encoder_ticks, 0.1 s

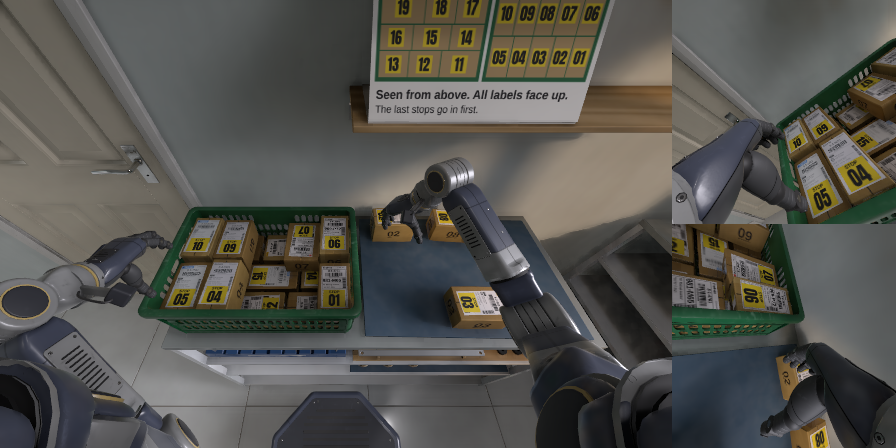R joints 35 49 -54 85 44 -90 -21, 537 -182 206, -10 -25 -96, 69 68 -25, 91, tips 15 -6 124, 21 100 125, 4 100 125, -13 100 121, -28 98 106. L joints 84 15 -33 125 44 -94 -27, 382 382 277, 25 -1 -97, -97 -1 -25, 90, tips 15 6 125, 21 -99 125, 4 -99 125, -13 -99 121, -28 -100 105. Torso joints 651. Base. Head 0 50. Camera 110 0 748, 64 0 -77, 0 -100 0
2445,2608,1434,3016,2549,1028,1813,91,15,-6,124,21,100,125,4,100,125,-13,100,121,-28,98,106,3002,2218,1670,3470,2552,982,1740,90,15,6,125,21,-99,125,4,-99,125,-13,-99,121,-28,-100,105,651,0,0,2048,2048,2616

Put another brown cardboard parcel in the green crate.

2482,2596,1458,2960,2522,1096,1818,91,15,-7,124,21,100,125,4,100,125,-12,100,121,-28,100,105,3002,2216,1669,3470,2550,983,1738,90,15,6,125,21,-100,126,4,-99,125,-12,-100,121,-28,-100,105,652,0,0,2048,2048,2616
